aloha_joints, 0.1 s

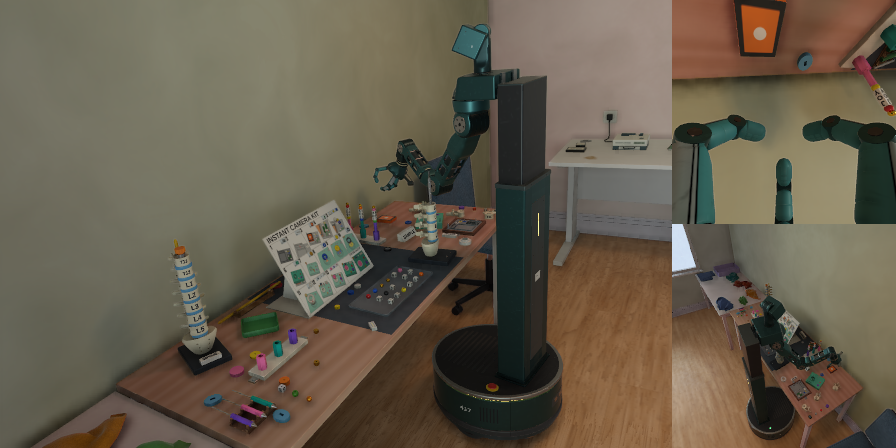R joints 20 30 97 -1 -99 -86, 623 -107 169, 61 44 -66, 4 82 57, 46, tips 0 -31 136, 27 16 136, -27 16 136. Torso joints 612. Base. Camera -843 1730 841, 66 -68 -33, -74 -66 -12
[0.354, 0.531, 1.700, -0.026, -1.725, -1.496, 0.31, 0.000, -0.031, 0.136, 0.027, 0.016, 0.136, -0.027, 0.016, 0.136, 0.612, 0.000, 0.000, 0.000]

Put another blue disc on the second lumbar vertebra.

[0.313, 0.543, 1.657, -0.065, -1.688, -1.634, 0.31, 0.000, -0.031, 0.136, 0.027, 0.016, 0.136, -0.027, 0.016, 0.136, 0.612, 0.000, 0.000, 0.001]
